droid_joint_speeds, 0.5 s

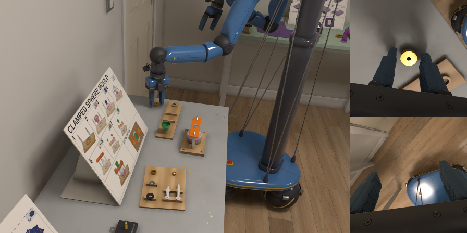R joints -24 1 124 0 -107 -143, 442 -54 973, 28 13 -95, -20 -96 -19, 94. L joints 59 16 78 0 -95 91, 313 607 822, 0 0 -100, -50 -87 0, 38. Torso joints 732. Base. Camera -470 1726 1623, 44 -72 -54, -83 -55 6

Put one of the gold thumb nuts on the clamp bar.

[0.00, 0.00, 0.00, 0.00, 0.00, 0.00, 0.00, 0.00, 0.01, -0.05, 0.00, 0.04, 0.00, 0.64, 0.000, 0.000, 0.000, 0.000]
